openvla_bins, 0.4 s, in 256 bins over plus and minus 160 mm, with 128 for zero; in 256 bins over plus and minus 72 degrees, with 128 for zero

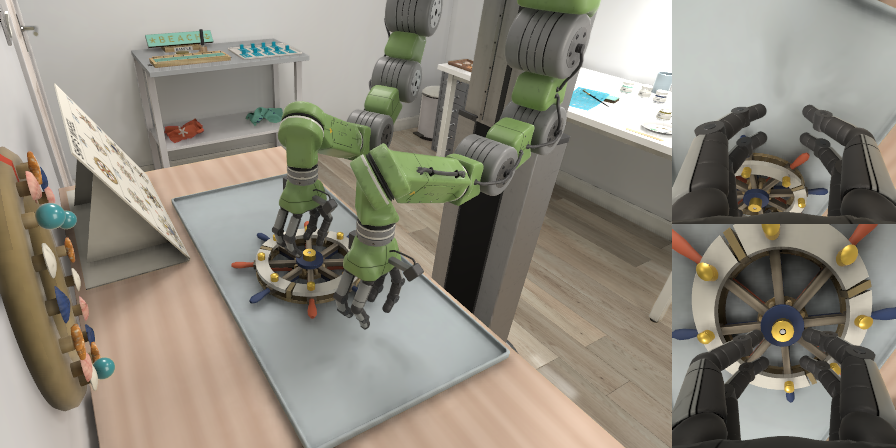R -69 39 991, -3 84 54, -70 36 -61, 43, tips 18 -30 146, 18 28 146, -18 26 146, -18 -27 146. L 56 144 816, -3 84 54, -71 36 -60, 40, tips 19 28 147, 18 -28 147, -18 -28 146, -18 28 146. Base. Camera 630, 3 -84 -54

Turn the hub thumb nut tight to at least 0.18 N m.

137 91 120 128 124 126 90 128 131 128 128 127 129 128 128 128 128 128 128 128 128 128 128 128 128 81 128 128 128 128 128 128 128 128 128 128 128 128 128 128 128
